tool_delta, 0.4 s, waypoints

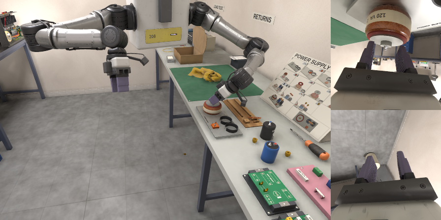R -161 319 671, 7 91 -40, 56 -37 -74, 46. L 249 491 917, -50 78 38, -60 0 -80, 48. Base. Camera 1429, 0 52 85, 100 0 0

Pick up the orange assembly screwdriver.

R500500500500500500500 L490500499500570500500 B500500500
